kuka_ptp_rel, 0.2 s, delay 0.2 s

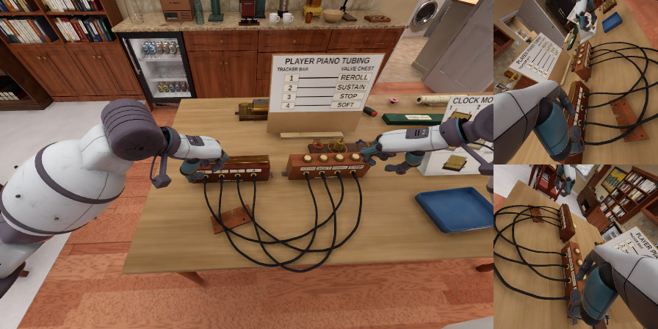R joints 12 54 31 126 81 -85 -36, 504 -458 969, 12 -11 -99, 63 78 -1, 11, tips 24 36 133, 26 81 135, 8 54 93. L joints 67 42 -43 134 57 -84 4, 553 59 966, 13 8 -99, -47 88 1, 12, tips 24 -35 133, 26 -81 136, 9 -55 93. Torso joints 450. Base. Head -8 50. Camera 208 -11 1401, 64 -9 -77, -14 -99 0

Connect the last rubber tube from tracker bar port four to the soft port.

R: PTP_REL {A1 -1.83, A2 -1.54, A3 4.67, A4 -1.57, A5 0.19, A6 -1.63, A7 2.98}
R: GRIP(11.6)
L: PTP_REL {A1 -4.54, A2 5.90, A3 5.23, A4 1.21, A5 2.50, A6 3.24, A7 3.83}
